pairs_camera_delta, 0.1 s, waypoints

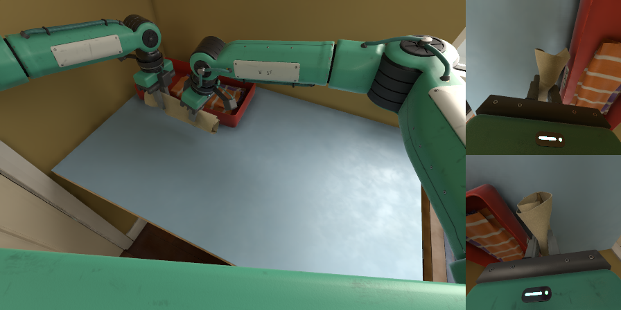R -113 -121 674, -30 44 85, -49 69 -53, 17. L -217 -164 711, 3 63 77, 49 -68 54, 17. Base. Head 4 54. Camera 573, 0 -58 -81

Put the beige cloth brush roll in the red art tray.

R: position x=-1 y=-10 z=+4 rotation rx=+0.3 ry=+0.1 rz=+0.1 grip=-6 | L: position x=-2 y=-8 z=+2 rotation rx=+0.4 ry=+0.3 rz=+0.4 grip=-5 | base forward=+0 left=+0 turn_left=+0.0 | head pan=+0.2 tilt=+0.0
